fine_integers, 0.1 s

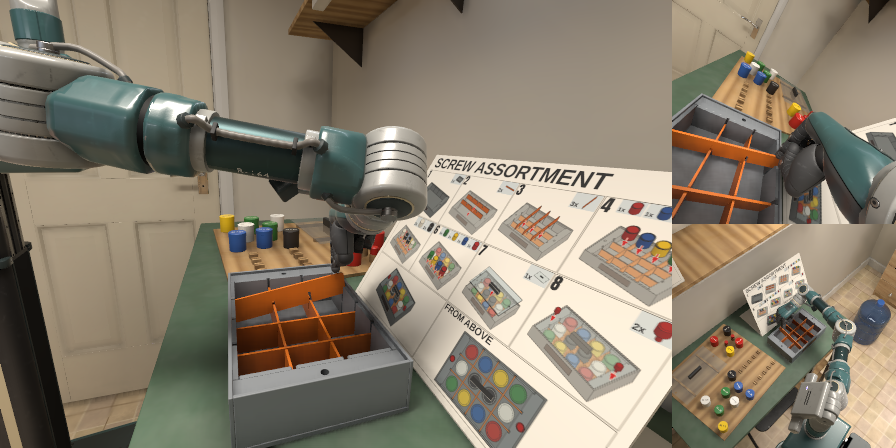R 488 -462 977, 2 29 -96, 30 91 29, 0, tips 21 44 80, 17 48 124, 6 44 74, -10 40 66, -22 39 60. Base. Camera 284 -881 1162, 42 88 -25, 91 -42 3
48804,-46223,97703,-4794,-30459,-4635,0,2118,4408,8029,1723,4755,12444,595,4379,7430,-1011,4014,6585,-2217,3872,5981,0,0,0

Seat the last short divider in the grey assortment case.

48821,-46207,97208,-4794,-30457,-4617,0,2109,4416,8037,1673,4850,12435,592,4299,7462,-1014,4015,6575,-2208,3874,5971,-1,1,0
